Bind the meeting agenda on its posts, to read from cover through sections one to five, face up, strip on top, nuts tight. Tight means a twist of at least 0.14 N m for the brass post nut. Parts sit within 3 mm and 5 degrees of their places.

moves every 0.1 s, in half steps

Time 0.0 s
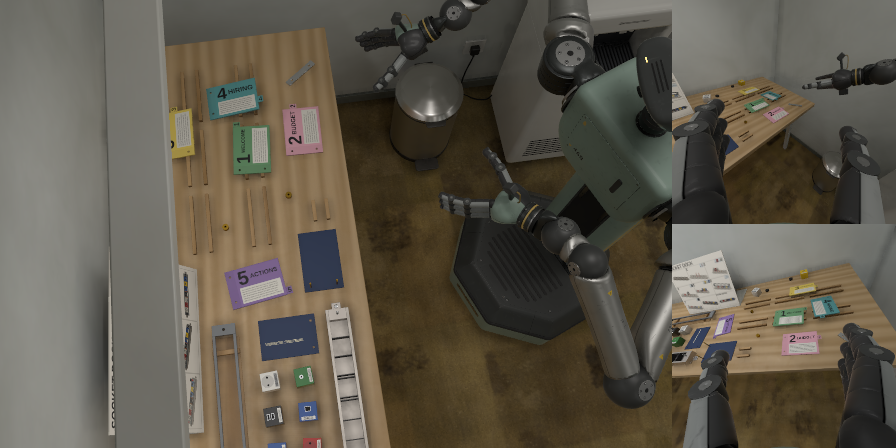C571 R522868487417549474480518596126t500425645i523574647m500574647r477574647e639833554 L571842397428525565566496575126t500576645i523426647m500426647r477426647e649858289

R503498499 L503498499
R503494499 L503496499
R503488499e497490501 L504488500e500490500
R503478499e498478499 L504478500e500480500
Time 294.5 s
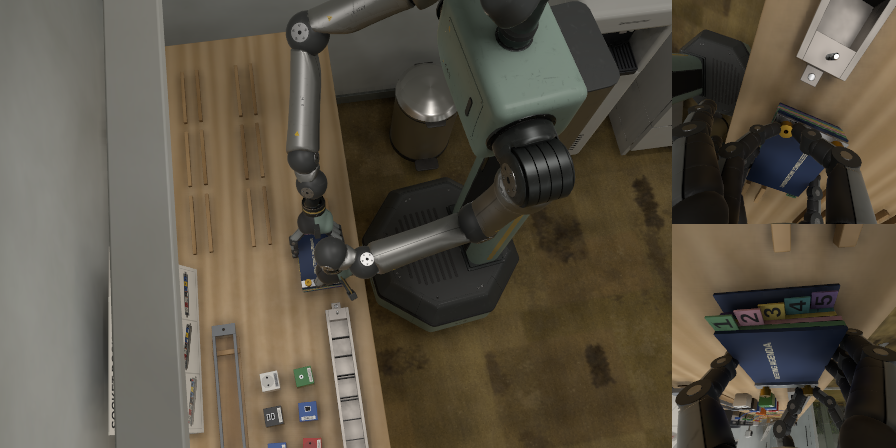C571 R488933386505589455599501513099t500440645i523554646m500557647r477556646e484825479 L498926364504600502411504454010t500517644i523419644m500489646r477418644e582871383

L502498501500520500500i500502501
L500498500500540500500
L500500500500546500500
L502500501500544500500
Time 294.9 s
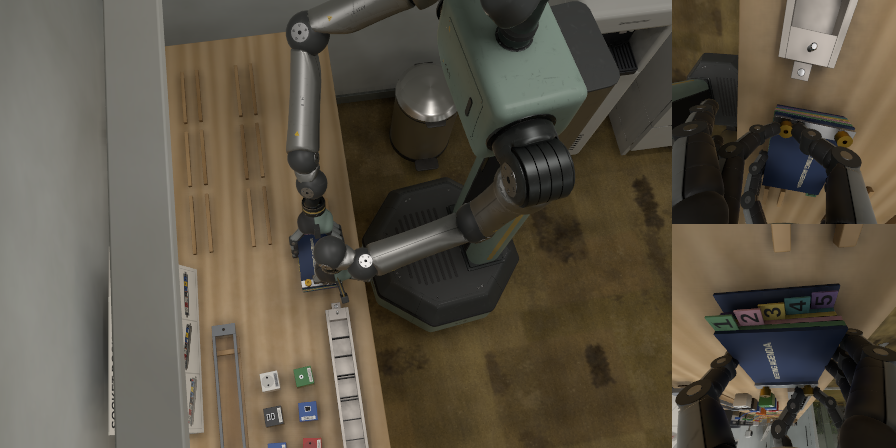C571 R488933386505589455599501513099t500440645i523554646m500557647r477556646e484825479 L498926364504600500402504480010t500517644i523420645m500489646r477419644e580871383

L502498501500528500500
hold
hold
L502500501502536501500e496502498
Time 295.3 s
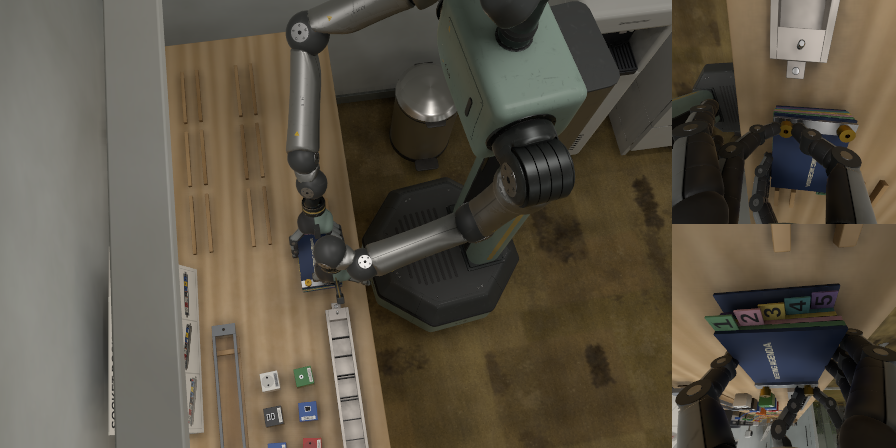C571 R488933386505589455599501513099t500440645i523554646m500557647r477556646e484825479 L498926364504600500400504491010t500517644i523420645m500489646r477419644e580871383

L502500501502566501500
L502500501500548500500
L502500501500518500500
hold
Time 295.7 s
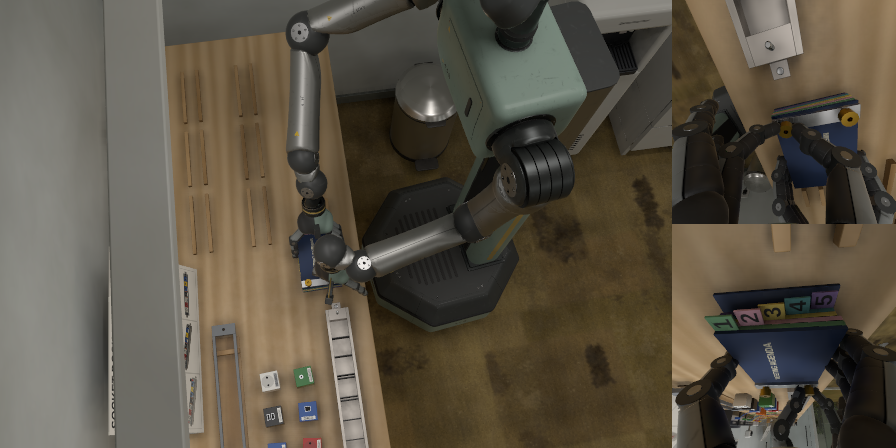C571 R488933386505589455599501513099t500440645i523554646m500557647r477556646e484825479 L498926364504600499402504519011t500517644i523420645m500489646r477419644e579871383

hold
L501500503500502500500t500483493i500501500m500526486
Lt500494498m500510496
Lt500501500i500499500m500500501
Li500499500m500500499
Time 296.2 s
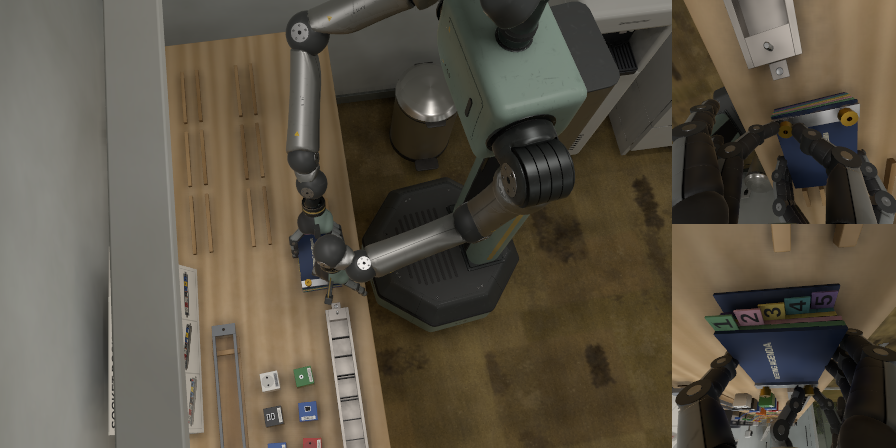C571 R488933386505589455599501513099t500440645i523554646m500557647r477556646e484825479 L498926364504600499402504520013t500518645i523421645m500487647r477419644e579871383

Lt500501500m500500499
Lt500501500
Lt500503500m500499500
Lt500507500i500493496m500493500r500493496
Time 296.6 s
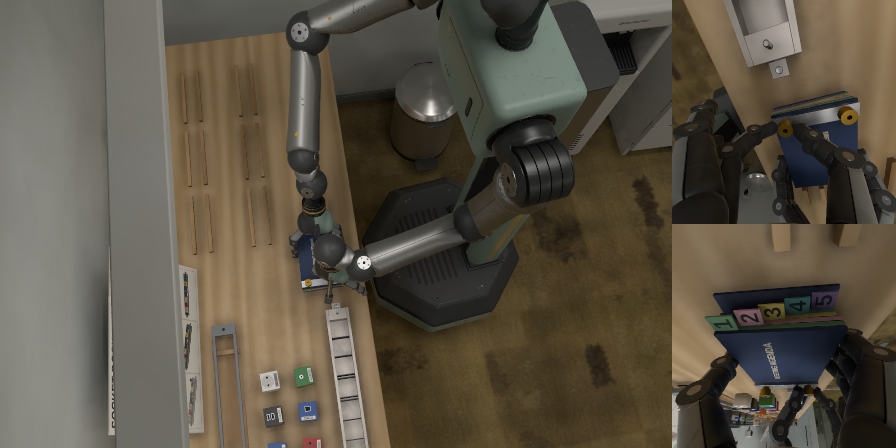C571 R488933386505589455599501513099t500440645i523554646m500557647r477556646e484825479 L498926364504600499402504520017t500520644i523420645m500485647r477419644e579871383

Lt500508500i500487493m500492500r500488493
Lt500508500i500483489m500494500r500488492
Lt500507501i500485489m500498500r500490493
Rm500484501 Li500491493r500491493
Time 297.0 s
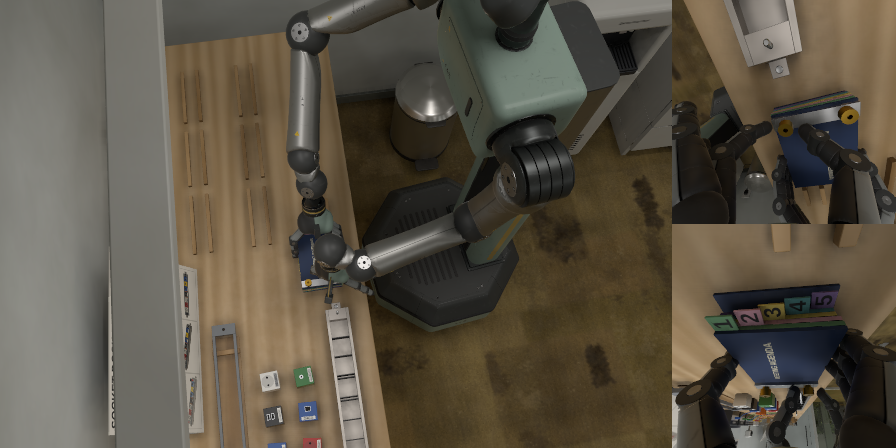C571 R488933386505589455599501513099t500440645i523554646m500557647r477556646e484825479 L498926364504600499402504520030t500526644i523402633m500479647r477406636e579871383

Li500494495r500491493
hold
Li500498498r500496497
Lt500502501
L501498498i500499499
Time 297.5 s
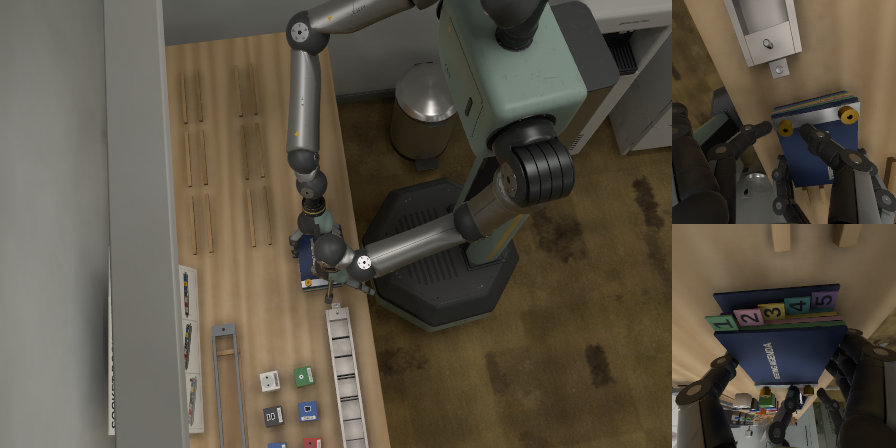C571 R488933386505589455599501513099t500440645i523554646m500557647r477556646e484825479 L498926364504600499402504520031t500527645i523398630m500479647r477399630e579871383

L501498498500492500500
L501498498500456500500t500500501r500498498
L504498497500418500500t500499500
L504498500500402500500t500498500
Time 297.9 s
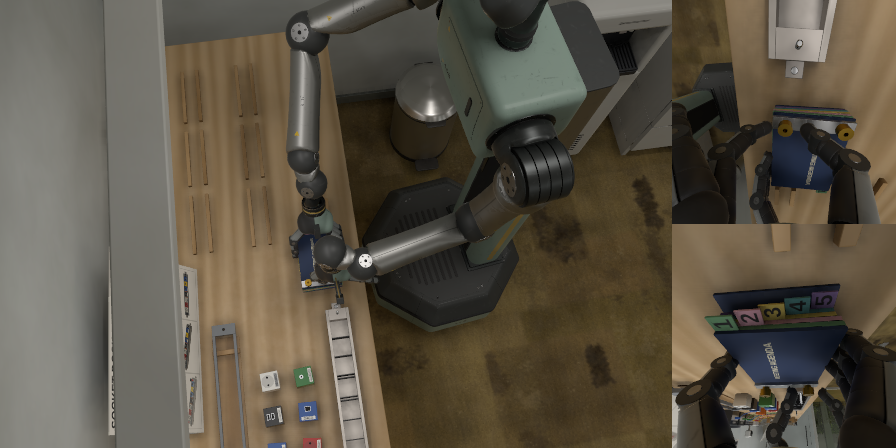C571 R488933386505589455599501513099t500440645i523554646m500557647r477556646e484825479 L498925364504600501402504478032t500528646i523398629m500479647r477399631e580871383

L504500500500404500500t500497499
L503500499500442500500t500496499
L503498499500480500500t500496500
Lt500497500
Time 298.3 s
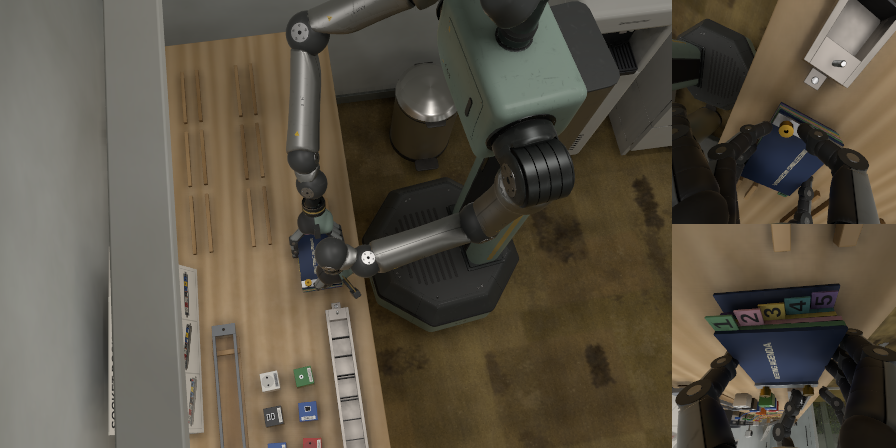C571 R488933386505589455599501513099t500440645i523554646m500557647r477556646e484825479 L498925364503600502416504445028t500524645i523398629m500479647r477399631e582872383

hold
L500500500
L500502500
Lt500498500m500502500r500498498
Lt500495500m500505500
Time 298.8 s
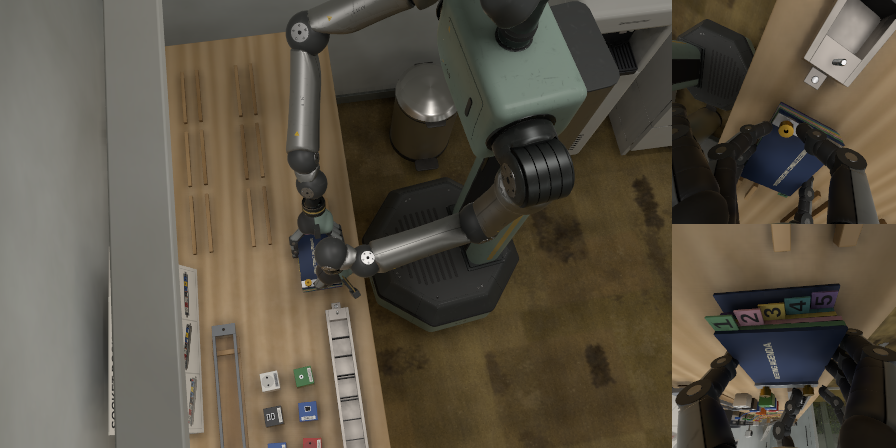C571 R488933386505589455599501513099t500440645i523554646m500557647r477556646e484825479 L498926364503600502416504446026t500523645i523398629m500479647r477399631e582872382

Lt500495500
Lt500495500m500505500
Lt500499500m500505500
Lt500501500m500505500
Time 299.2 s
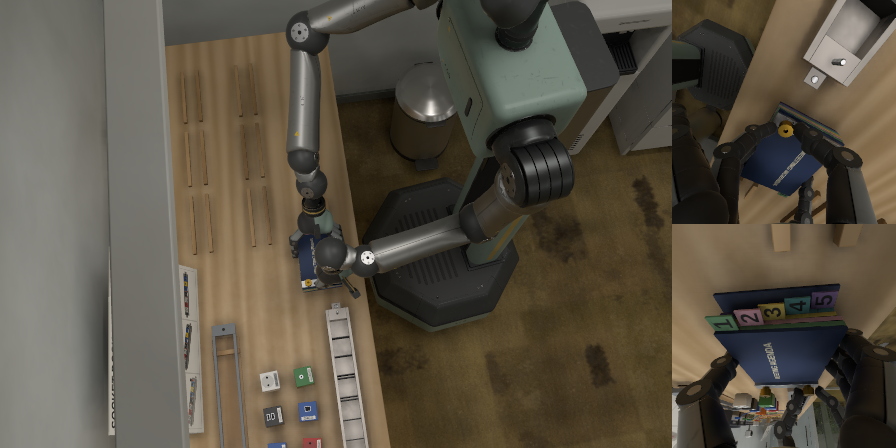C571 R488933386505589455599501513099t500440645i523554646m500557647r477556646e484825479 L498926364503600502416504446017t500519645i523398629m500485647r477400631e582872382

Lt500501500m500505500
Lt500499500m500501500
Lt500489496i500502502m500513494r500499499
Lt500480492i500506505m500525487r500502502
Lt500475488m500533480r500505504
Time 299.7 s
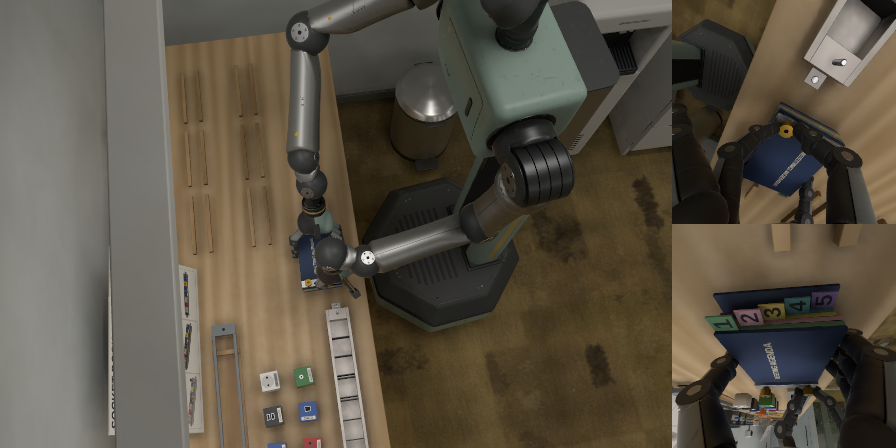C571 R488933386505589455599501513099t500440645i523554646m500557647r477556646e484825479 L498926364503600502416504446012t500518645i523399631m500488646r477401632e582872382

L502500501i500506505r500507505
Lt500479490i500506505m500530483r500507505
Lt500477489i500507505m500532480r500507505
Li500507505r500507504
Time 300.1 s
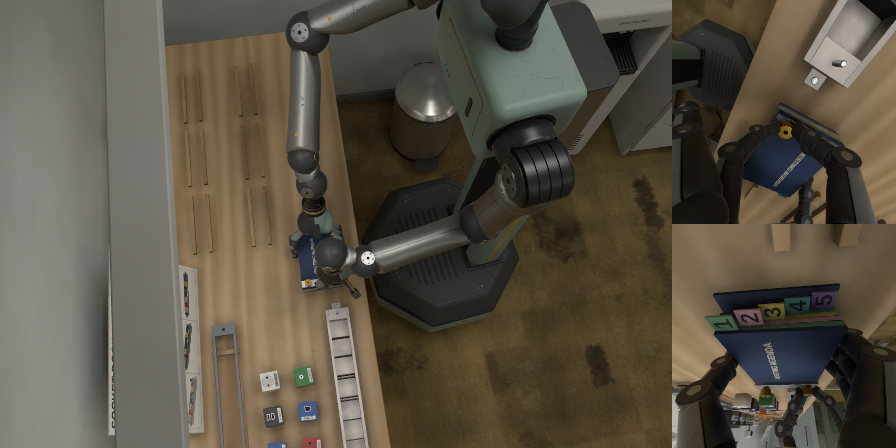C571 R488933386505589455599501513099t500440645i523554646m500557647r477556646e484825479 L498926364503600502416504446011t500517644i523407637m500489646r477409638e582872382

L501498503500504500500r500507504
L501498503500522500500i500505503r500505503
L499498502500540500500i500503502m500532481r500506503
L501498503500550500500
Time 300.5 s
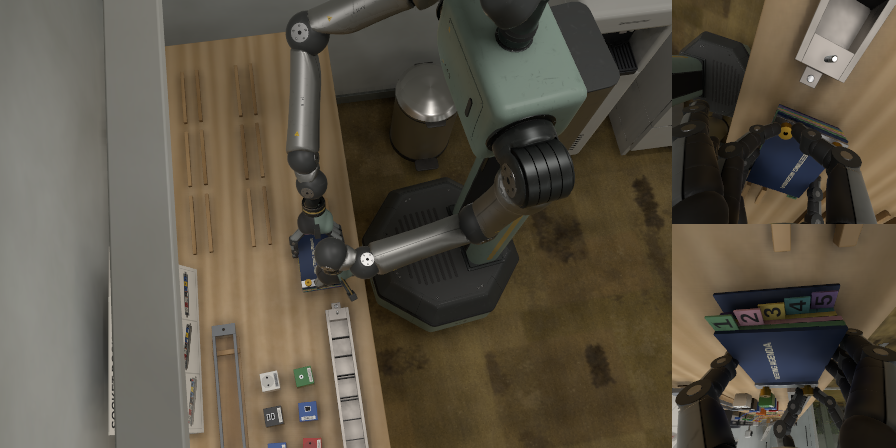C571 R488933386505589455599501513099t500440645i523554646m500557647r477556646e484825479 L498926364504600501409504459010t500517644i523413641m500490645r477416642e582872382

L500500504500548500500i500502501
L499500506500530500500i500501500r500504502
hold
Li500502501
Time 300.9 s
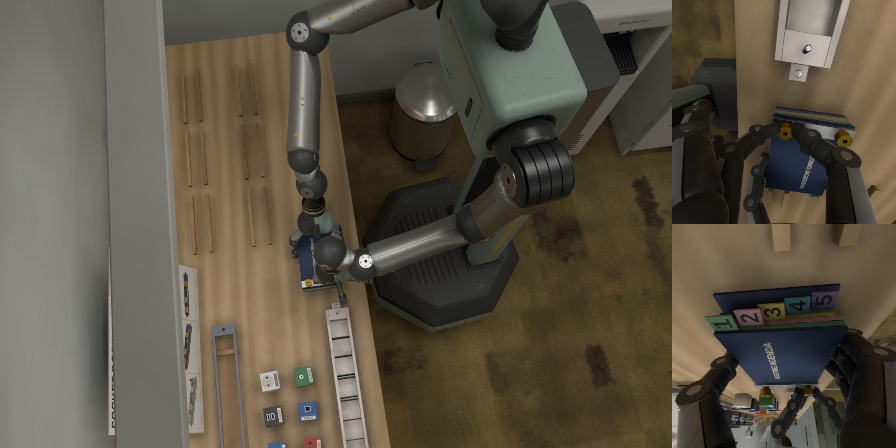C571 R488933386505589455599501513099t500440645i523554646m500557647r477556646e484825479 L498926363504600500402504480010t500517644i523415642m500489645r477421645e581872382

Li500504502
L502500505503504499500
L501500507503520499500
L501500507500538500500i500503501
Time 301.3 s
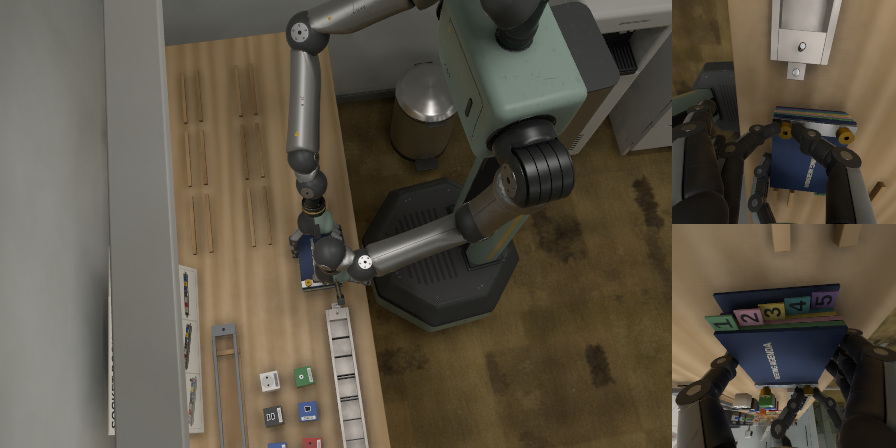C571 R488933386505589455599501513099t500440645i523554646m500557647r477556646e484825479 L498926364504600500401504490010t500517644i523419644m500489646r477422645e580871383

L501500507500546500500
L502500505502544501500i500503501
L503500504502528501500
hold
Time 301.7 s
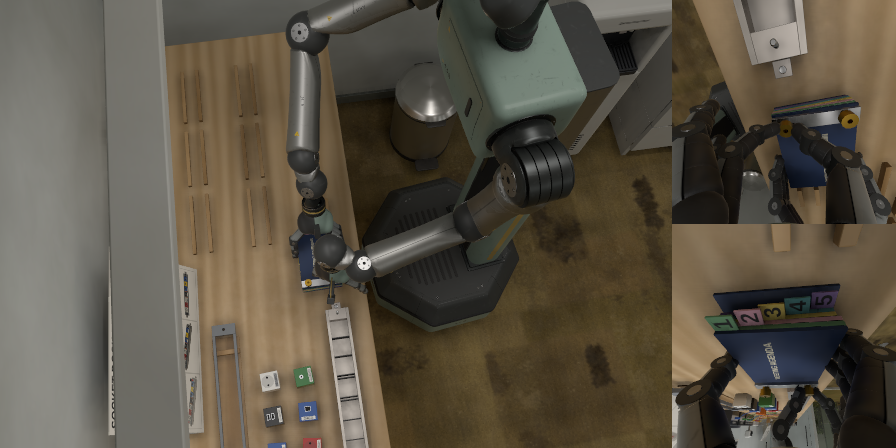C571 R488933386505589455599501513099t500440645i523554646m500557647r477556646e484825479 L498926364504600499401504515010t500517644i523422645m500489646r477422645e579871383

hold
L501500503t500483493m500525487
L501500503500502500500t500494498m500509497
Lt500501500m500501500
Lm500500499
Lt500501500m500500499
Lt500501500
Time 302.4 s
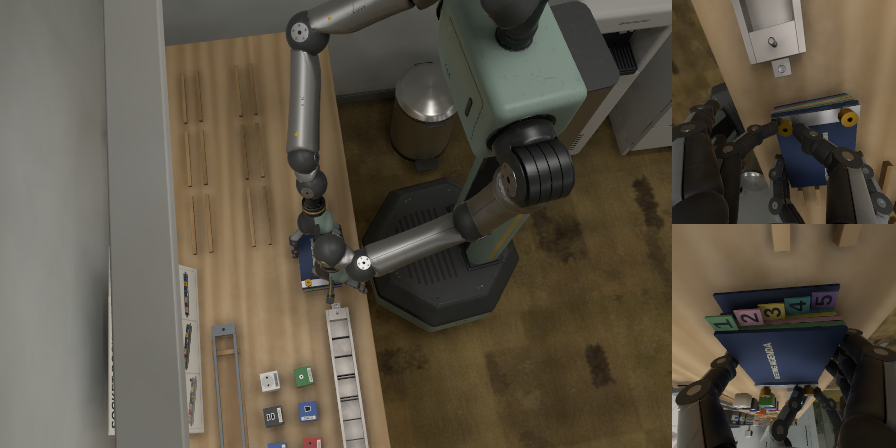C571 R488933386505589455599501513099t500440645i523554646m500557647r477556646e484825479 L498926364504600499401504515015t500519644i523422645m500486646r477422645e579871383

Lt500503500m500498500
Lt500508500i500492496m500492500r500492496
Lt500509500i500484491m500490500r500486492
Lt500509500i500484490m500493500r500482488
Lt500508501i500485490r500487491
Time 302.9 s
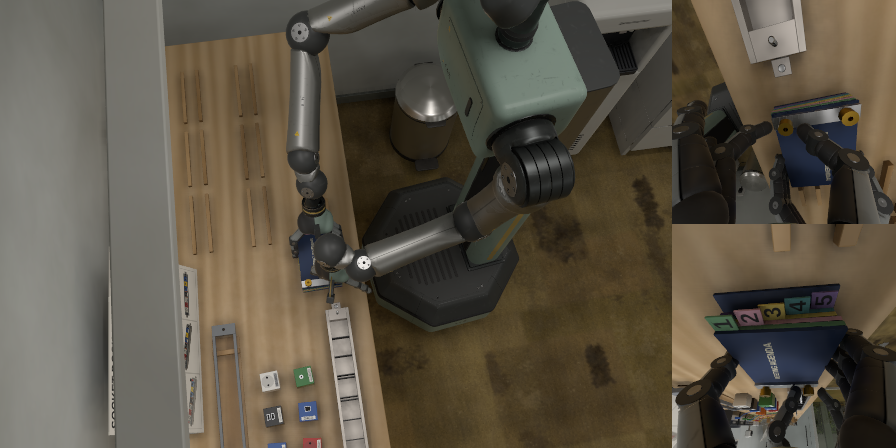C571 R488933386505589455599501513099t500440645i523554646m500557647r477556646e484825479 L498926364504600499401504516030t500525644i523409638m500478646r477410639e579871383

Lt500506501i500490493r500489492
Lt500505501i500493495
Li500497497r500495496
Lt500503501
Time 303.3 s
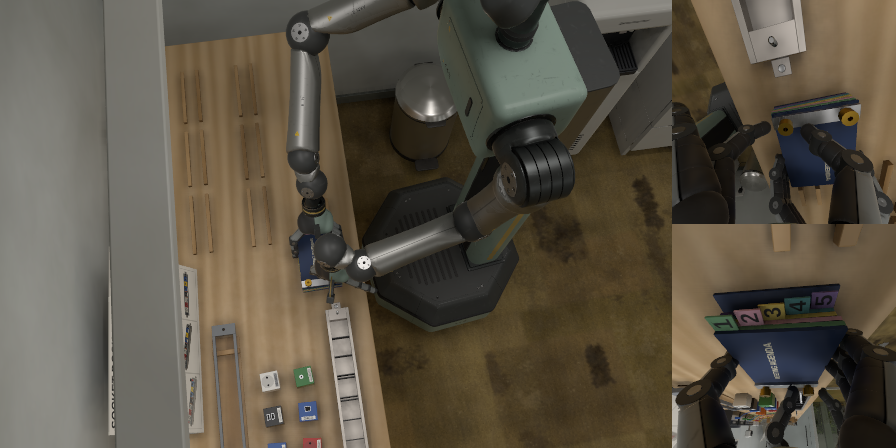C571 R488933386505589455599501513099t500440645i523554646m500557647r477556646e484825479 L498926364504600499401504516034t500529644i523399630m500477646r477399631e579871383

Lt500502501i500498498
Li500498498
Lt500501501i500497497m500501501
L502500496t500496500i500497497
L502500496500492500500m500502500
L502498496500458500500t500495500
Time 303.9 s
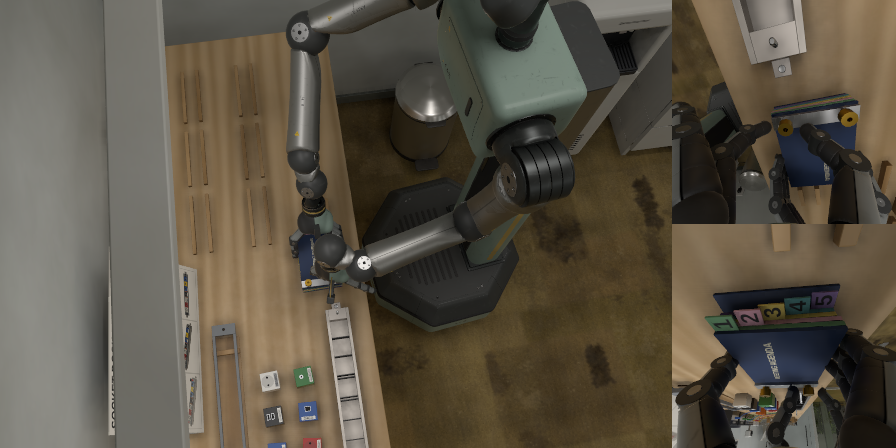C571 R488933386505589455599501513099t500440645i523554646m500557647r477556646e484825479 L498926364504600499401504513031t500527645i523401633m500478647r477398629e579871383

L504498497501424498500t500498500m500505499
L503498499498412499500t500491497i500499499m500515495r500504503
L502498501498418499500t500485495i500502501m500524490r500506505
L503500499500450500500t500500501i500496496m500497501r500499499
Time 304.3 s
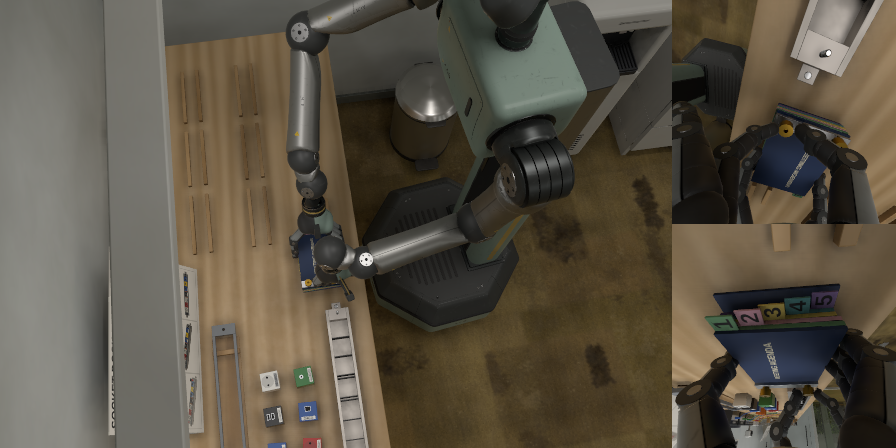C571 R488933386505589455599501513099t500440645i523554646m500557647r477556646e484825479 L498926364504600502411504454014t500520643i523403634m500488644r477401632e581872383

Lm500489503
Li500491492m500488503
Lm500493502
Lt500501500i500496496m500499500r500499499
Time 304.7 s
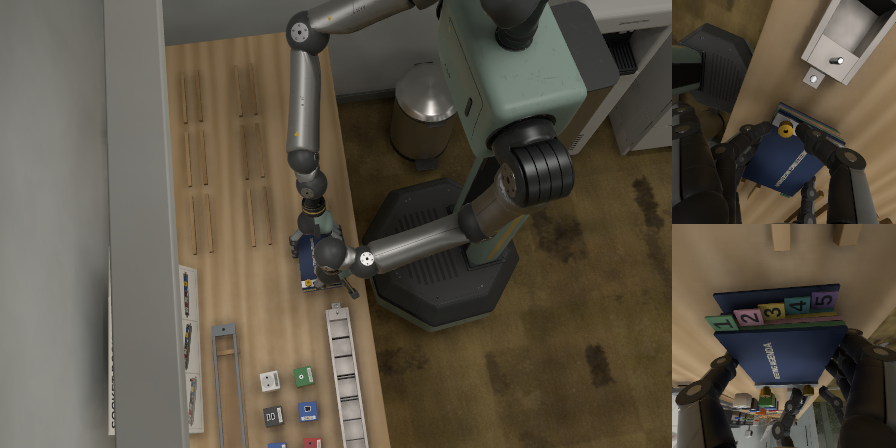C571 R488933386505589455599501513099t500440645i523554646m500557647r477556646e484825479 L498926364504600502414504448028t500523645i523400631m500477647r477398630e582872383

Li500496497m500501500
L503500499t500497500i500498498m500503500
Lt500495500m500505500
L502500501t500495500m500505500
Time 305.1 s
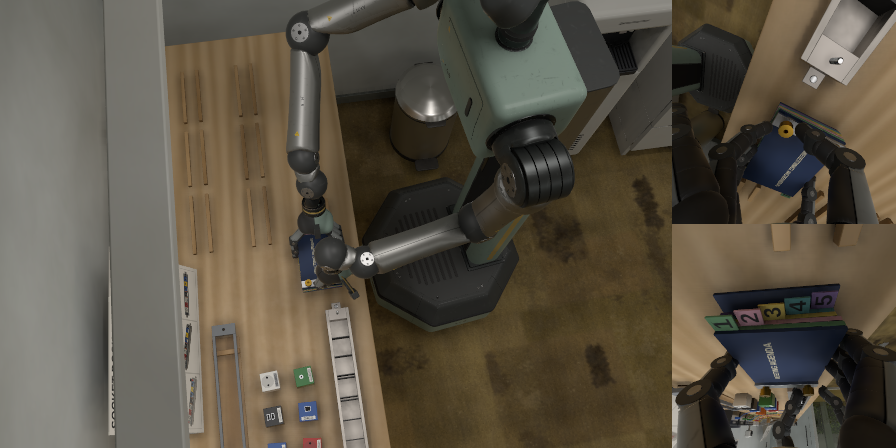C571 R488933386505589455599501513099t500440645i523554646m500557647r477556646e484825479 L498926364504600502414504449024t500521645i523398630m500480647r477398629e582872383

Lt500495500m500506500
Lt500499500m500505500
Lt500500499m500505500
Lm500506500
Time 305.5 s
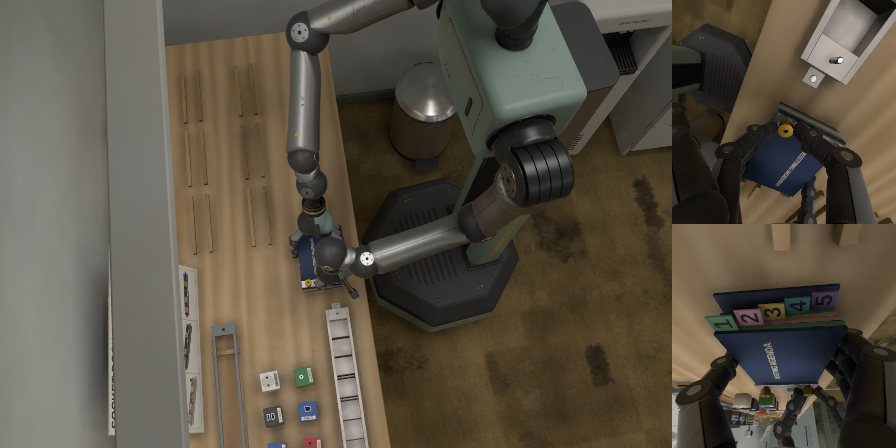C571 R488933386505589455599501513099t500440645i523554646m500557647r477556646e484825479 L498926364504600502414504449016t500520645i523398629m500486647r477398629e582872383

Lm500506500
Lt500494499m500508497r500500501
Lt500485495i500505504m500520490r500503503
Lt500477490i500506505m500531481r500506505
Rt500529500m500485500 Lt500476488i500506505m500533479r500506505
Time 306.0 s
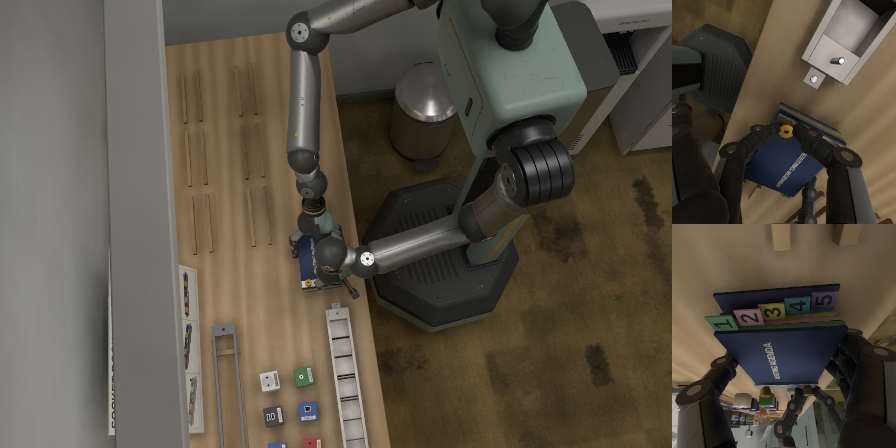C571 R488933386505589455599501513099t500440645i523554646m500557647r477556646e484825479 L498926364504600502414504449011t500518644i523402633m500489646r477401632e582872383

Lt500475488i500506505m500533479r500506505
Lt500476489i500506505r500506505
Li500507505r500507505
Li500507504r500507505
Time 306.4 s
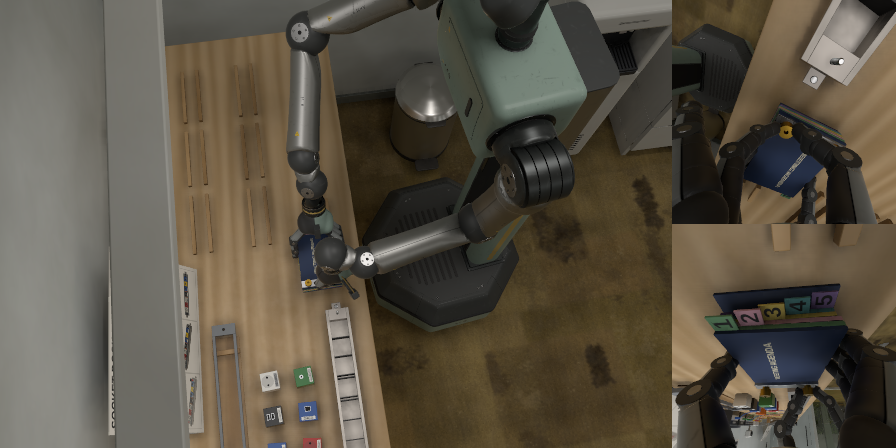C571 R488934386505589455599501513099t500440645i523554646m500557646r477556646e484825479 L498926364504600502414504449011t500517644i523409639m500489646r477409638e582872383

Rt500527501m500486501 Li500506504r500506504
L502498501500506500500i500506504r500505503
L502498501500524500500i500506503
L499498502500542500500i500503501r500503501
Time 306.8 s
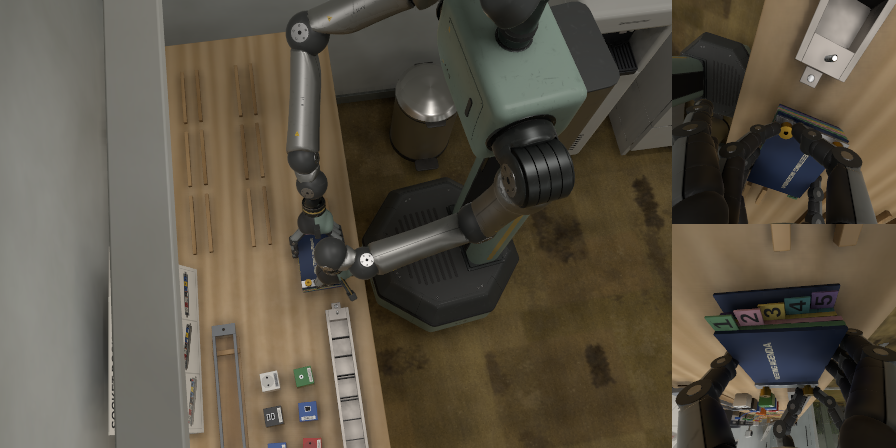C571 R488934386505589455599501513099t500440645i523554646m500557646r477556646e484825479 L498926364504600501409504459010t500517644i523417643m500490646r477415642e581872383

L499498502502550501500i500501500r500503501
L500498504502548501500i500503501r500504502
L501498507500528500500i500505502r500505502
hold
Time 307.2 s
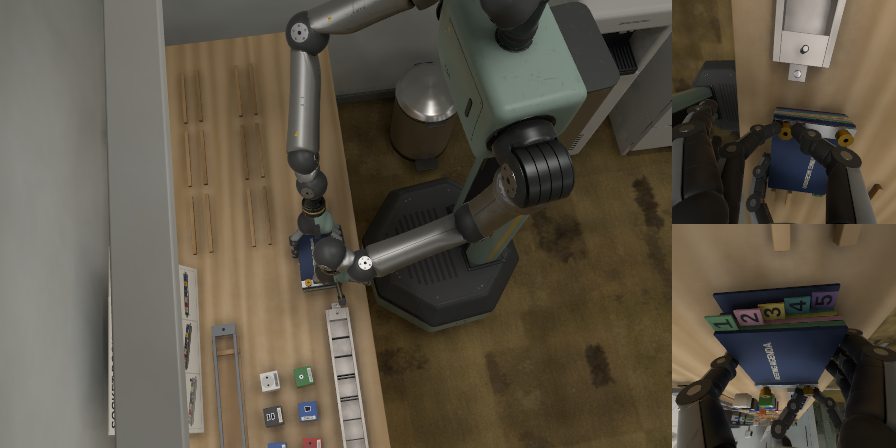C571 R488934386505589455599501513099t500440645i523554646m500557646r477556646e484825479 L498926363505600500401505484010t500517644i523421644m500490646r477420644e580871383

Lr500504502
hold
L501498507502510501500
L501500507502542501500
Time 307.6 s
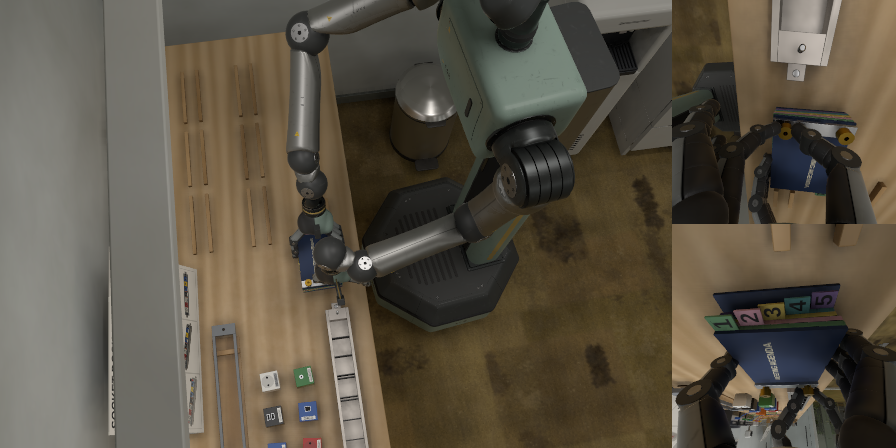C571 R488934386505589455599501513099t500440645i523554646m500557646r477556646e484825479 L498926363504600500401504491010t500517644i523422645m500490646r477422645e580871383

L500500509502564501500
L501498507500546500500
hold
L503500504
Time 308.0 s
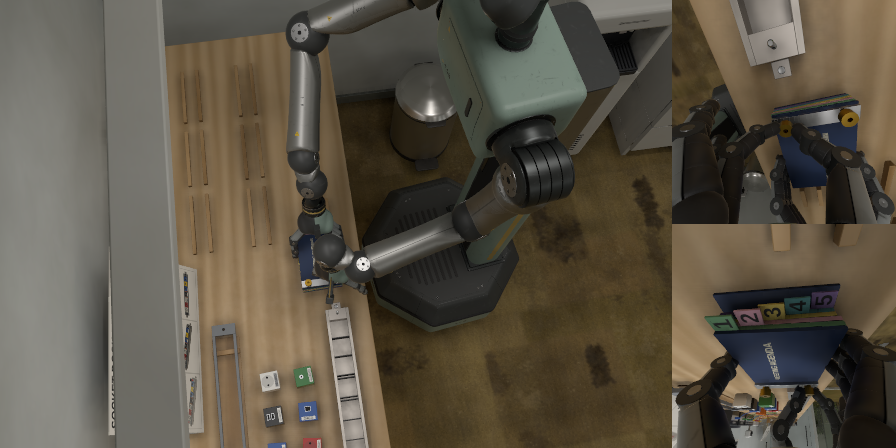C571 R488934386505589455599501513099t500440645i523554646m500557646r477556646e484825479 L498926364504600499402504517010t500517644i523422645m500489646r477422645e578871384

hold
Lt500484493m500525487
Lt500495498m500508497
Lt500501500m500500501
Lm500499500
Lt500501500
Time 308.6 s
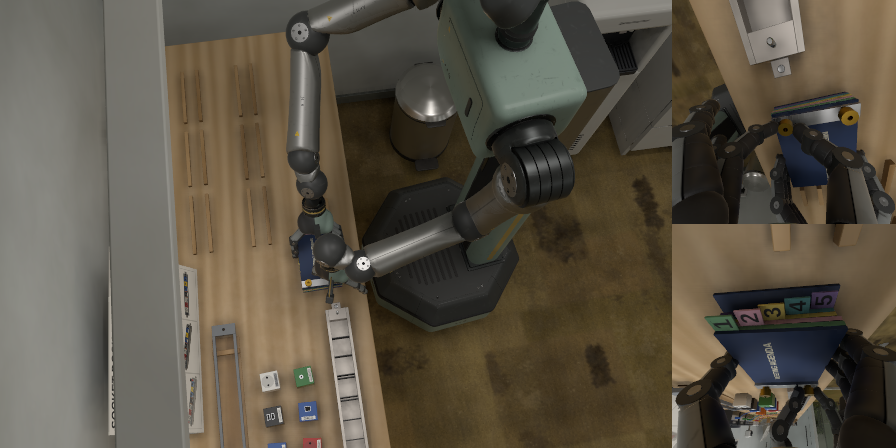C571 R488934386505589455599501513099t500440645i523554646m500557646r477556646e484825479 L498926364504600499402504517015t500519644i523422645m500487647r477422645e578871384

Lm500500499
Lt500503500m500498499
Lt500508500i500491495m500491499r500491495
Lt500509500i500484491m500491500r500486492
Lt500510500i500483490r500484491
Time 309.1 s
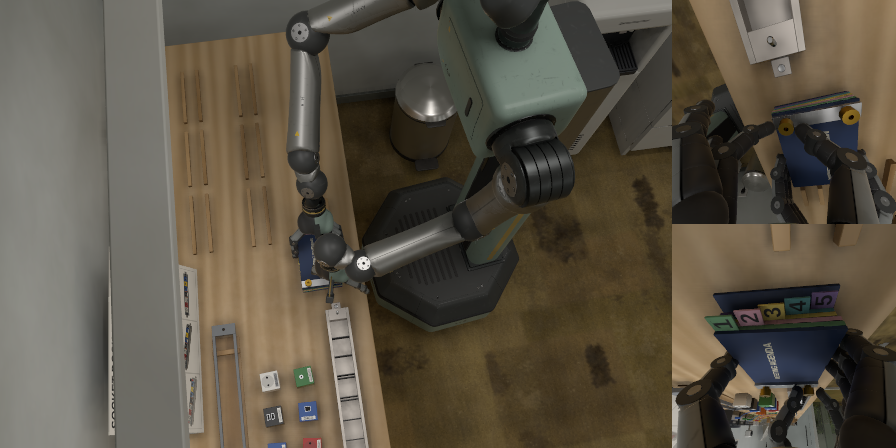C571 R488934386505589455599501513099t500440645i523554646m500557646r477556646e484825479 L498926364504600499402504518026t500524644i523414641m500480646r477416642e578871384

Li500488492r500485490
Lt500506501i500491493m500499500r500489491
Li500493495r500493494
Li500495496r500495496
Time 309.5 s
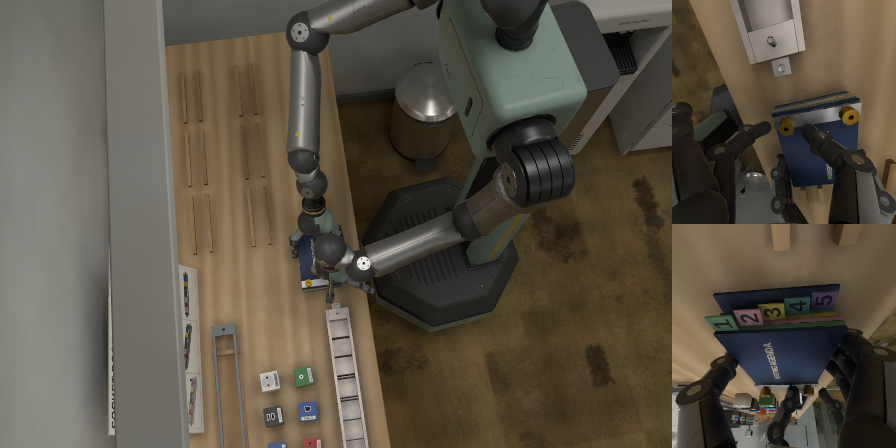C571 R488934386505589455599501513099t500440645i523554646m500557646r477556646e484825479 L498926364504600499402504518034t500529644i523400631m500477646r477400631e578871384

Lt500502501
hold
Lt500501501
Lt500500501
hold
L501498498500496500500t500500501
L501480498500480500500
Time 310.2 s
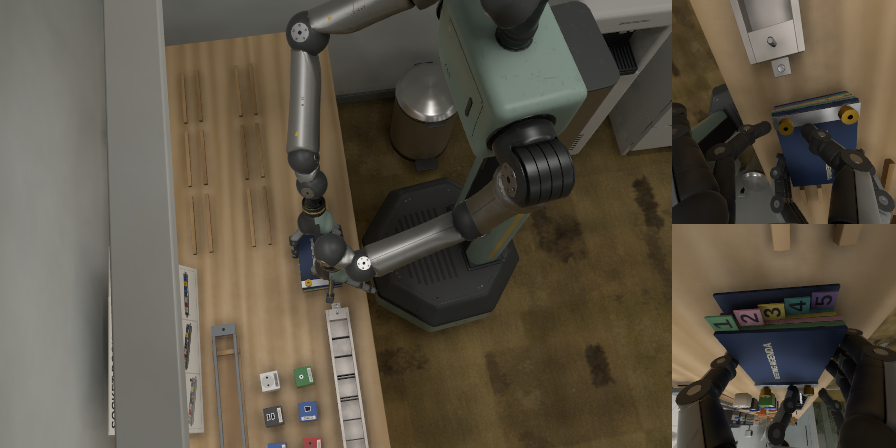C571 R488934386505589455599501513099t500440645i523554646m500557646r477556646e484825479 L498926364504600499401504516034t500529645i523398629m500477646r477397629e578871384

L497462492498458499500t500499500
L489462472496432500500t500497499
L482472451496412500500t500496499
L478482451495398502500t500496499
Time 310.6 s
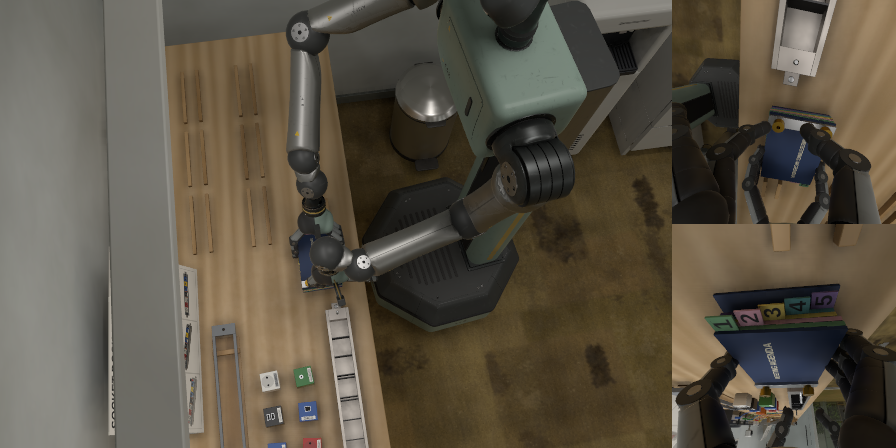C571 R488933386505589455599501513099t500440645i523554646m500557646r477556646e484825479 L495918359504600499405504468032t500527645i523398629m500477646r477397629e576871384

L476490468495394502500t500497500
L478494482494392504500
L478496491493390505500
L479498494494388504500t500498499m500503499
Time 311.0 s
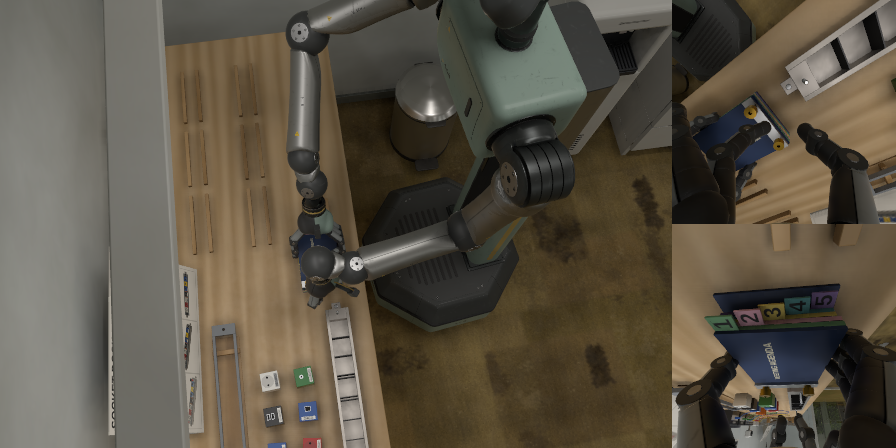C571 R488933386505589455599501513099t500440645i523554646m500557646r477556646e484825479 L490917354503600498459499409030t500525645i523398629m500477646r477397629e575871376

L479500494496388504500t500499500m500501500
L479500496495390506500
L479498496495392506500
L481498497496390507500m500499500
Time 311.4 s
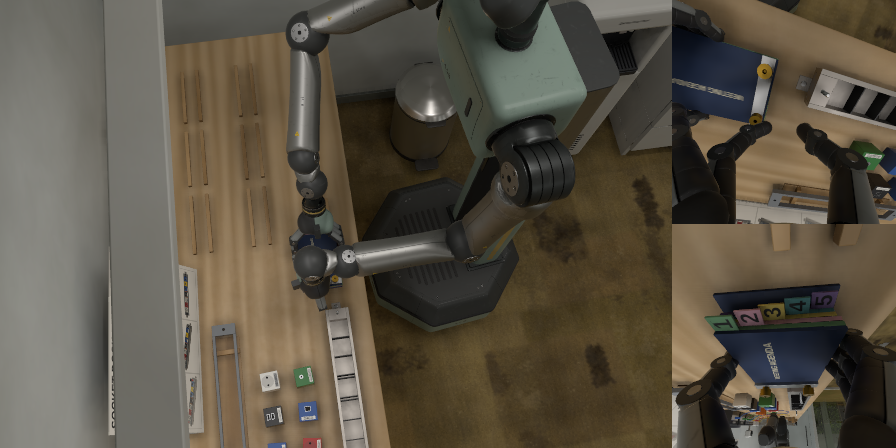C571 R488933386505589455599501513099t500440645i523554646m500557646r477556646e484825479 L485917353501600496542496410028t500524645i523398629m500478646r477397629e573870370

L486500502497392505500
L490500506497390505500
L493500510499392506500e486494479
L496502512499392506500
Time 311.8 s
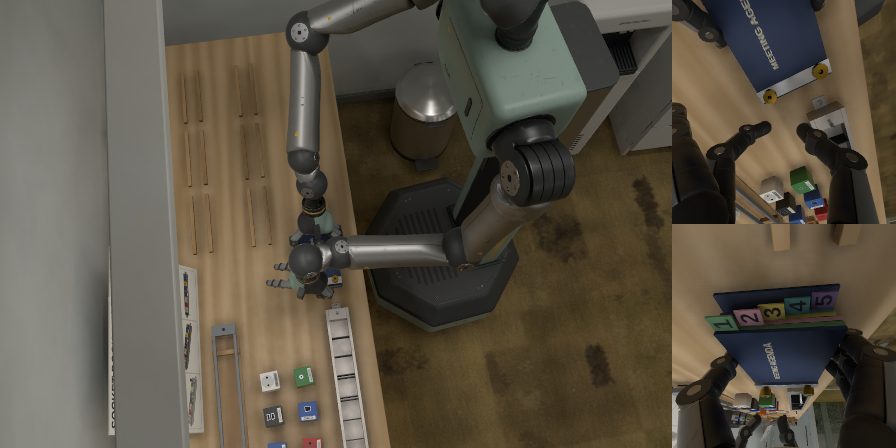C571 R488933386505589455599501513099t500440645i523554646m500557646r477556646e484825479 L482917354500600496596499471029t500524645i523398629m500478646r477397629e571869365

L499502515500388504500
L499502515500388504500
L499504515500390504500
L499502515499390506500
